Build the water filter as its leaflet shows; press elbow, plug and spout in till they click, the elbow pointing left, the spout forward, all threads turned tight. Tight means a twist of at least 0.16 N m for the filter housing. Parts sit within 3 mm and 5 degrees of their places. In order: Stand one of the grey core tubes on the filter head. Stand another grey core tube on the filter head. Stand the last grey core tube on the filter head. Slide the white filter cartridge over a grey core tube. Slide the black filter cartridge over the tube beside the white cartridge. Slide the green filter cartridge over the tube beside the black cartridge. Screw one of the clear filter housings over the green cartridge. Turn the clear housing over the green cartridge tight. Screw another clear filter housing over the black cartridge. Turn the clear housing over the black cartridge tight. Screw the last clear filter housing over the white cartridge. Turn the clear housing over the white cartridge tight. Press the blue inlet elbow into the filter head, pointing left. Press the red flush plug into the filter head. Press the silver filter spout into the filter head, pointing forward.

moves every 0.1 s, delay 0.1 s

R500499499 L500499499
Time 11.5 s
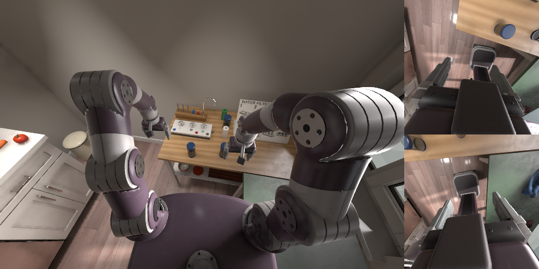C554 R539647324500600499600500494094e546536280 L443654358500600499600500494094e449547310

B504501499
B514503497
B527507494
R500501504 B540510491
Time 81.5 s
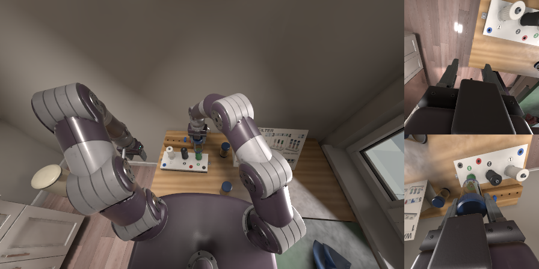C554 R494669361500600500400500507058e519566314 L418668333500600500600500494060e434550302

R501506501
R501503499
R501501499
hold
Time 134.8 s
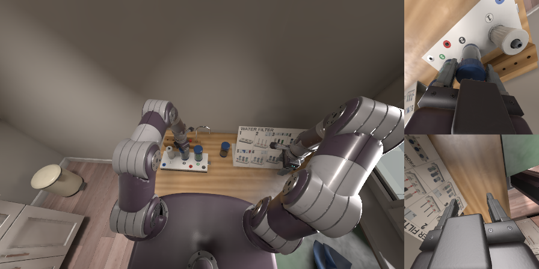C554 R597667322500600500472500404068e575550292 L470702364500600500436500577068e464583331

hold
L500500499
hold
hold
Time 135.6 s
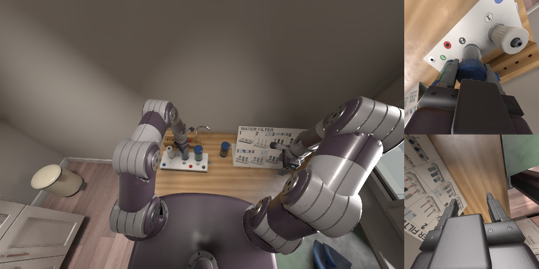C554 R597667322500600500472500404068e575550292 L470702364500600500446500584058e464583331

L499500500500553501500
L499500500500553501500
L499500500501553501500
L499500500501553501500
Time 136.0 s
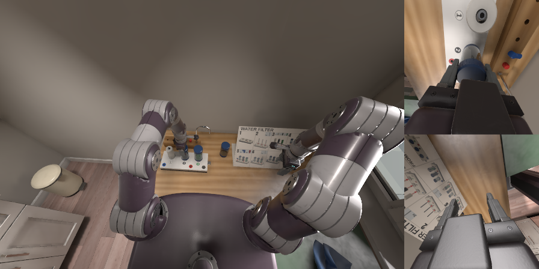C554 R597667322500600500472500404068e575550292 L470702364500600500520500598058e464583331

L499500500501553501500
L499500500500553501500
L499500500500553501500
L499500499500552501500
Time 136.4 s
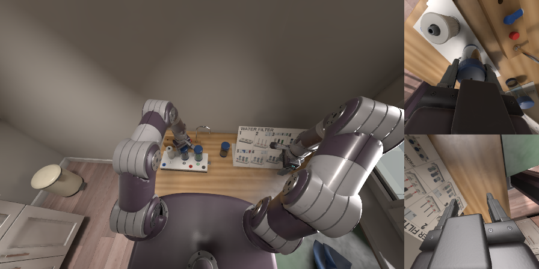C554 R597667322500600500472500404068e575550292 L470702364500600500588500547058e464583331

L498500499501552501500
L498500499501553501500
L498500499501553501500
L498500499501552501500
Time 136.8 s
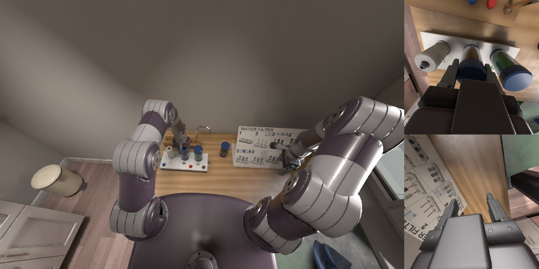C554 R596667322500600500472500404068e574550292 L470702364501600500598499481058e464583331

L498500500501552502500
L498500500501553502500
L498500500501553502500
L498500500501553502500
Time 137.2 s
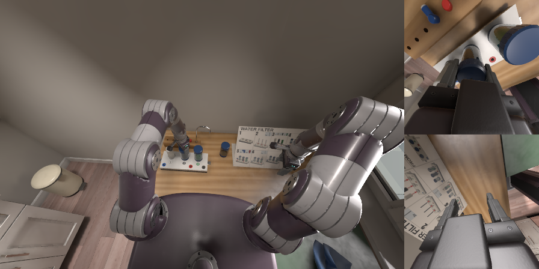C554 R597667322500600500472500404068e574550292 L470702364501600499557499418058e464583331

L498500500501550501500
L498500500502538501500
L498500500502525501500
L498500500502518500500
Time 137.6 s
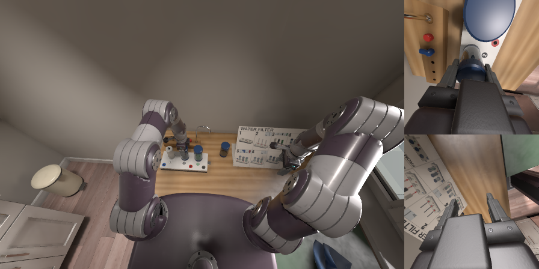C554 R596667322500600500472500404068e574550292 L470702364500600499487499401058e464583332

L498500500502516500500
L498500500502516500500
L498500500501516500500
L498500500501516500500
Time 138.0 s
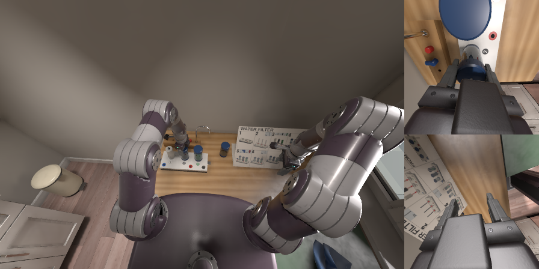C554 R596667322500600500472500404068e574550292 L470702364500600499466499406058e464583331

L498500500501516500500
L498500501501516500500
L498500501501516500500
L498500501501516500500
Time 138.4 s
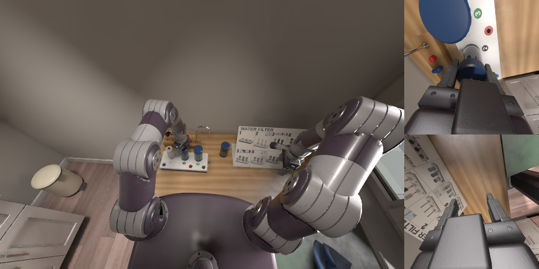C554 R596667322500600500472500404068e574550292 L470702364500600499445499417058e464583332

L498500501501517500500
L498500501501517500500
L498500501501516500500
L498500501501516500500
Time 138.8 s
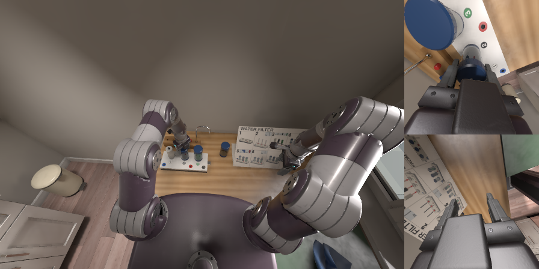C554 R596667322500600500472500404068e574550292 L470702364500600499424499435058e464583332

L498500501501516500500
L498500501501513500500
L498500501501509500500
L499499499500497500500
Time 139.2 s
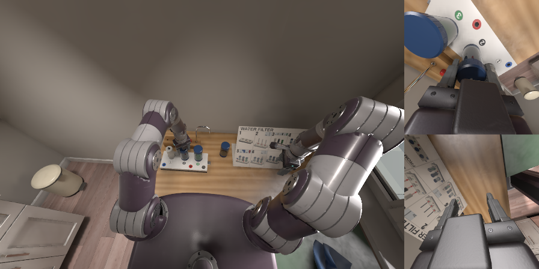C554 R596667322500600500472500404068e574550292 L470702364500600499413499450058e464583332

hold
hold
hold
hold
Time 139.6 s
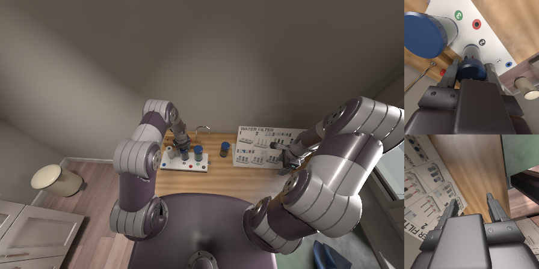C554 R597667322500600500472500404068e575550292 L470702364500600499414499449058e465583331

L499499499500502500500
L499499499500505500500
hold
hold
hold
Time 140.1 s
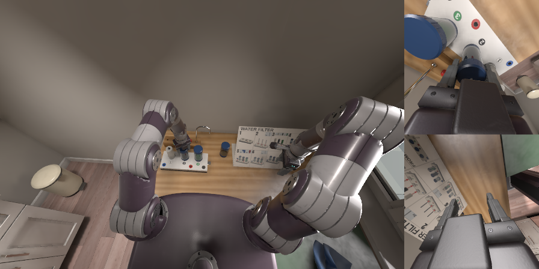C554 R597667322500600500472500404068e575550292 L470702364500600499413499452058e465583331

L499499499500501500510
hold
hold
hold
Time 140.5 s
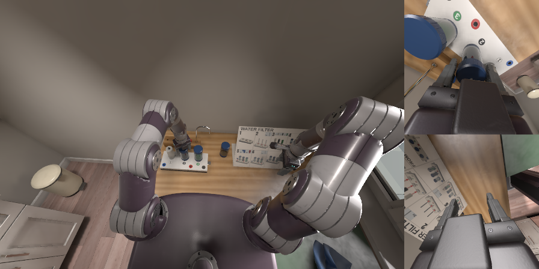C554 R597667322500600500472500404068e575550292 L470702364500600499412499452068e465583331

L499492499
L499478499
L501468499500499499500
L504465500500495499500
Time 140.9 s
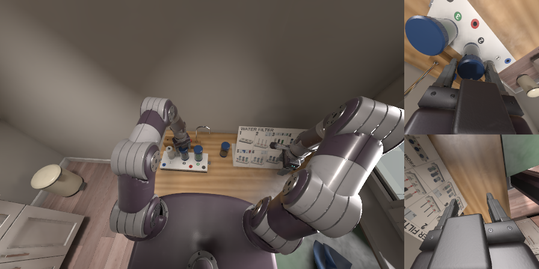C554 R597667321500600500472500404068e575550292 L470695364500600499412500452068e464577329

L512469501499489499500
L523477502498483498500
L533484504497479498500
L538489505497477498500
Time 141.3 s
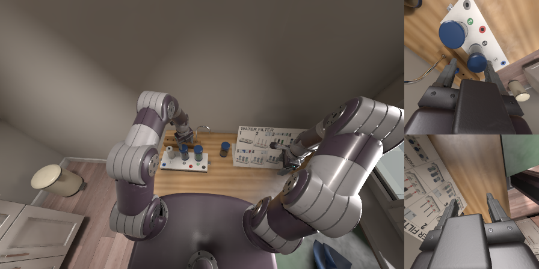C554 R597667322500600500472500404068e575550292 L479684365502600498425500433068e468571326

L539493506498477498512
L540496505499477497500
L540497505499476497500
L540499505499476497500
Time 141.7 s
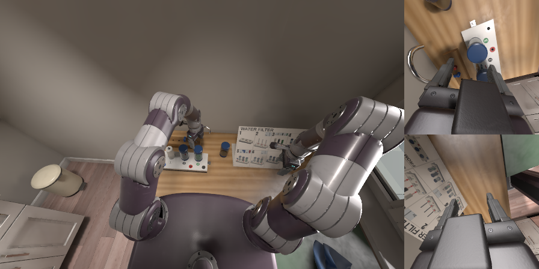C554 R597667322500600500472500404068e574550292 L494683368505600497449500414080e474572326

L540500506499477496500
L540501507499477496500
L540502507500477496500
L540504506500477497500
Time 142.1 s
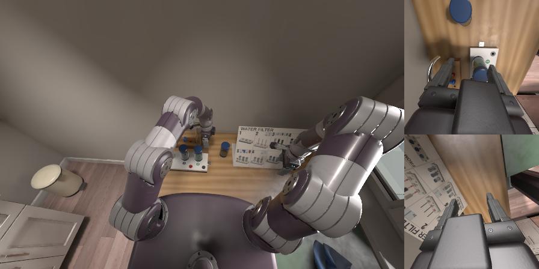C554 R596667322500600500472500404068e574550292 L511683371510599498481499402080e483577326

L539505506500477497500
L539507507501476496500
L538510507501476496500
L536513507501477496500
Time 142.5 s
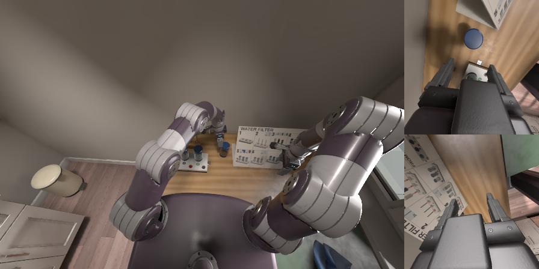C554 R596667321500600500472500404068e574550292 L528686374513599502516500401080e491584326

L529515505501480497500
L519516504502484497500
L510515502502489498500
L503513500
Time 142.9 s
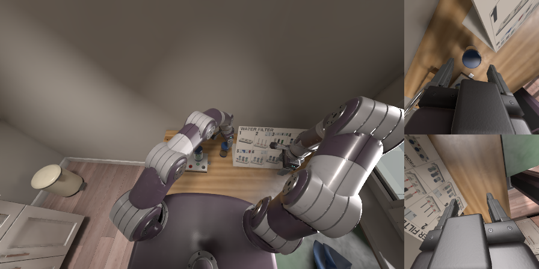C554 R596667321500600500472500404068e574550292 L539693376515599507542500409080e497593326

L500509500
L499505500
L499502499
hold
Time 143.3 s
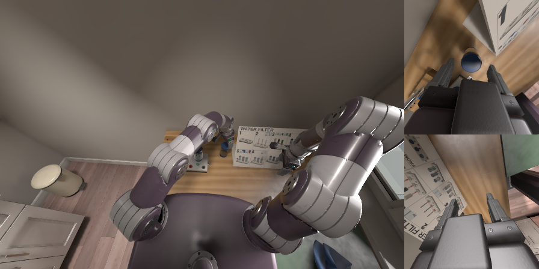C554 R596667321500600500472500404068e574550292 L540696376515599508544500410080e498597326

L499500499
hold
hold
L498510498
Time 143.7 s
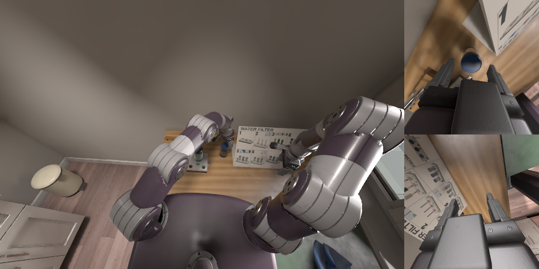C554 R596667321500600500472500404068e574550292 L540697376515598508544500410080e498597326

L498521497
L498529498
L499529499
L499525499
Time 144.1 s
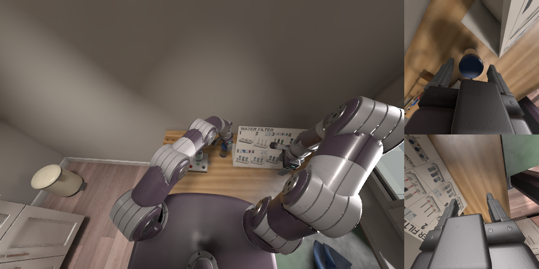C554 R596667322500600500472500404068e574550292 L540706376515599507544500410080e499604327

L499517499
L499508499
L499502499
hold
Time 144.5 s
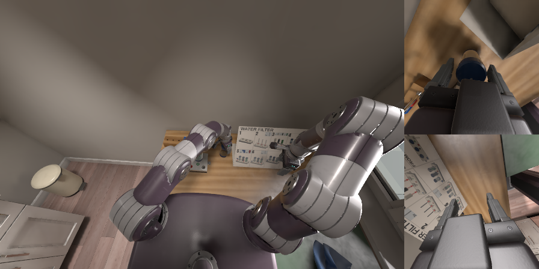C554 R596667321500600500472500404068e574550292 L540713375515599508544500410080e499611327

L499499499500500499460
L499499499500500499460
L499499500500500500460
L499499499500500500490
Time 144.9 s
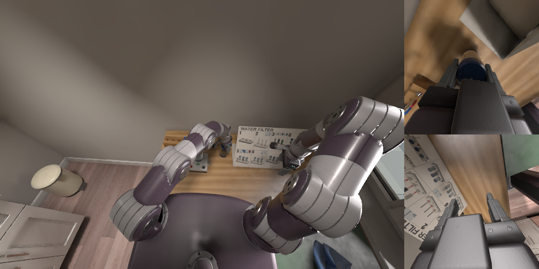C554 R596667321500600500472500404068e574550292 L540713375516598507544500410059e499611328

L499499499500500500490
L499499499500500500490
hold
hold
hold
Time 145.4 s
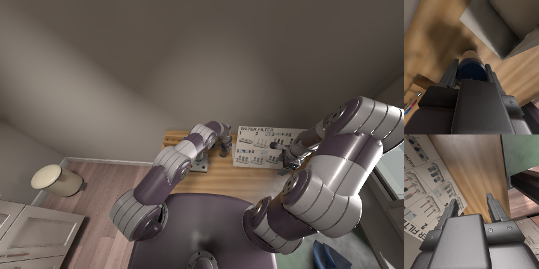C554 R596667321500600500472500404068e574550292 L540713376516598507544499410059e499611328

hold
L498485499501496500500
L498470499501491500500
L499459499500486500500
L499456499499482500500
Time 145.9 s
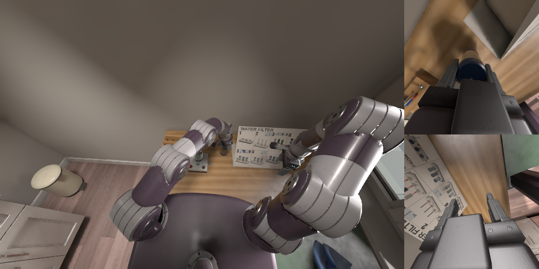C554 R596667321500600500472500404068e574550292 L539705375515598510552500415059e499605327

L498455499499481500500
L497456499499480500500
L495457499500480500500
L490459499500480500500
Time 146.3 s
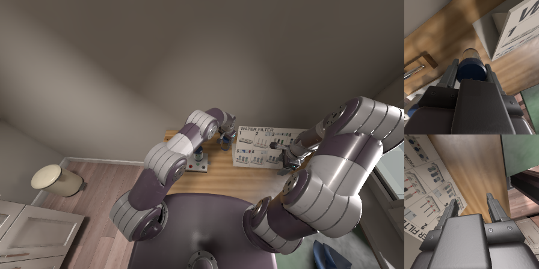C554 R596667321499600500472500404068e574550292 L539687376512598513574500432059e498590324

L479465499499479500500
L468473499499479500500
L460480501500480501500
L457484502500480501500
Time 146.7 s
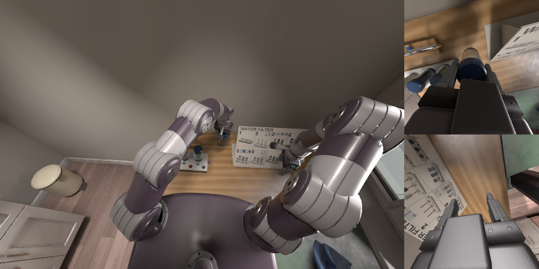C554 R596667322499600500472500404068e574550292 L529674376508598516590499457059e494577321

L457486504499479500500
L456488505499479500500
L455489504500480501500
L455490503500480501500
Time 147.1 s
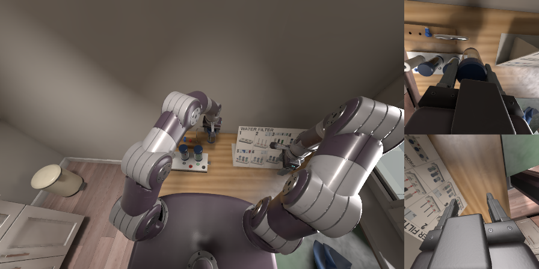C554 R596667322499600500472500404068e574550292 L512669378503598517599499485059e485569320

L455491501500479500500
L455492499500479500500
L455493496500480500500
L455494493500480501500
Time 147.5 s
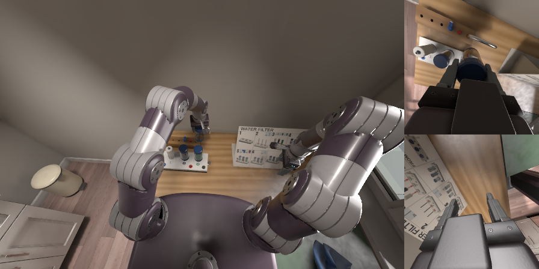C554 R597667321499600500472500404068e575550292 L494665379498598518599499515059e477563319

L455495490500479501500
L456495487500479500500
L457496485499480500500
L457497485499480501500
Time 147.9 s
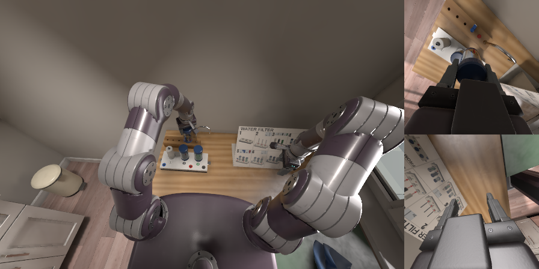C554 R597667321499600500472500404068e575550292 L476664374494598516590499543059e468559317

L456499485500479501500
L457501485500479500500
L457503486500480500500
L460505489500481501500
